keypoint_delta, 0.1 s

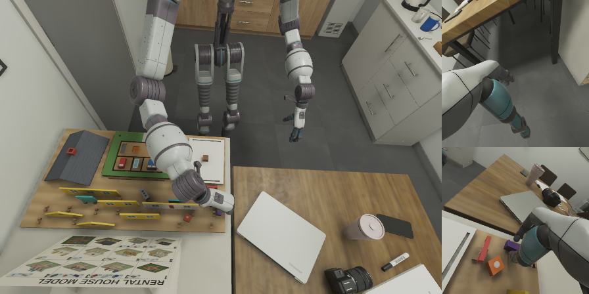R 69 872 239, 0 100 0, 98 0 -22, 15, tips 22 34 154, 23 84 155, 9 54 92. L 512 1040 778, -12 99 12, -23 -15 96, 119, tips 22 14 152, 30 -130 154, 6 -130 154. Base. Camera 1661, 7 85 52, 100 -8 0

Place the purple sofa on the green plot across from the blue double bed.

R500503500506500499494500501t500505500i501496500m500500500 L500500500
